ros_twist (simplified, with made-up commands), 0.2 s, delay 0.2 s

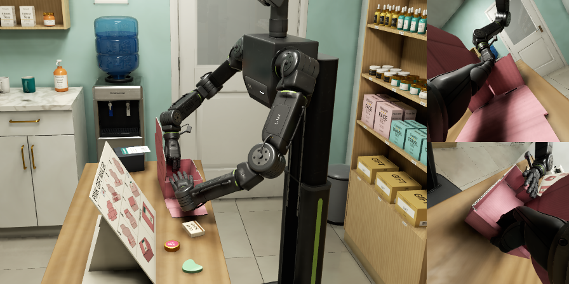R 371 -207 37, 3 -21 -98, 10 97 -21, 4, tips 12 28 103, 19 45 101, 5 46 101, -9 36 44, -19 36 43. L 377 -1 13, -20 -59 -78, -1 80 -60, 23, tips 41 -89 62, 23 -121 81, 4 -129 86, -15 -122 82, -33 -102 72. Base. Camera 802 1561 768, -30 -90 -32, -95 31 1

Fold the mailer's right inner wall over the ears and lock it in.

right_twist: {linear: {x: 0.001, y: -0.002, z: -0.001}, angular: {x: 0.09, y: 0.10, z: -0.03}}
right_gripper: {position: 0.000}
right_thumb: {thumb_x: -0.002, thumb_y: -0.022, thumb_z: 0.013}
right_index: {index_x: 0.001, index_y: 0.006, index_z: 0.003}
right_middle: {middle_x: 0.000, middle_y: 0.005, middle_z: 0.003}
right_ring: {ring_x: 0.000, ring_y: 0.000, ring_z: 0.000}
right_little: {little_x: 0.000, little_y: 0.000, little_z: 0.000}
left_twist: {linear: {x: 0.000, y: 0.000, z: 0.000}, angular: {x: 0.00, y: 0.00, z: 0.00}}
left_gripper: {position: 0.027}
left_thumb: {thumb_x: -0.005, thumb_y: -0.002, thumb_z: 0.001}
left_index: {index_x: 0.000, index_y: 0.000, index_z: 0.000}
left_middle: {middle_x: 0.000, middle_y: 0.000, middle_z: 0.000}
left_ring: {ring_x: 0.000, ring_y: 0.000, ring_z: 0.000}
left_little: {little_x: 0.000, little_y: 0.000, little_z: 0.000}
cmd_vel: {linear: {x: 0.000, y: 0.000}, angular: {z: 0.00}}
